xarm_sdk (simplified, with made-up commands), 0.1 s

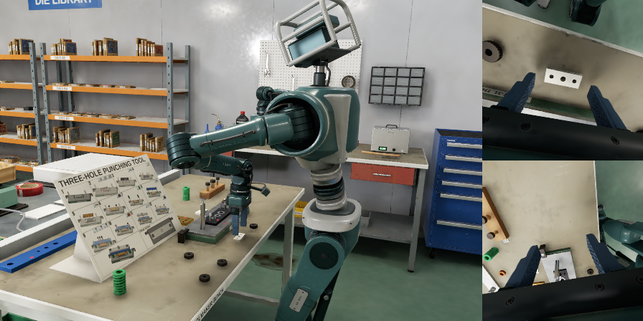R 310 -327 266, 0 1 -100, -100 -2 0, 68. L 255 84 41, 0 0 -100, -5 100 0, 77. Base. Camera -210 1334 561, 34 -92 -21, -94 -35 2
right.set_servo_cartesian([309.8, -327.4, 266.2, -180.0, 0.5, -89.1])
right.set_gripper_position(525)
left.set_servo_cartesian([254.8, 83.6, 41.3, 179.8, -0.1, -177.1])
left.set_gripper_position(599)
base.move(0.0, 0.0, 0.0)

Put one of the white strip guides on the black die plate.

right.set_servo_cartesian([309.6, -329.6, 266.5, -180.2, 0.3, -89.1])
left.set_servo_cartesian([254.7, 84.3, 41.2, 179.8, -0.1, -177.0])
